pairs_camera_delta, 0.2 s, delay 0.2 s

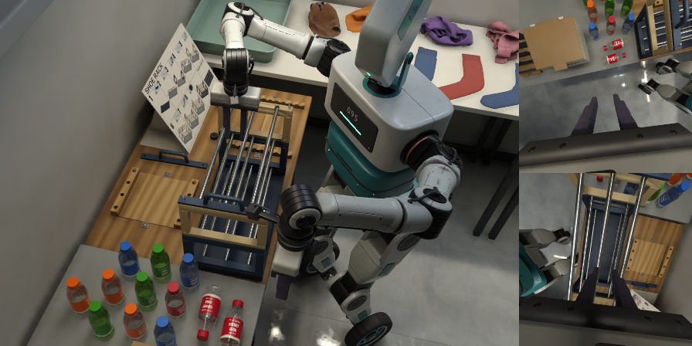R -70 -110 1559, -4 66 75, -99 -15 8, 32. L 52 230 1126, -7 67 74, 28 -70 66, 38. Base. Camera 2174, 4 -66 -75

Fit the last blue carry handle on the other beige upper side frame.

R: position x=-73 y=-31 z=+31 rotation rx=-0.5 ry=+11.8 rz=+13.6 | L: position x=+8 y=+12 z=-15 rotation rx=+0.3 ry=+1.3 rz=-1.1 | base forward=+0 left=+0 turn_left=+0.0
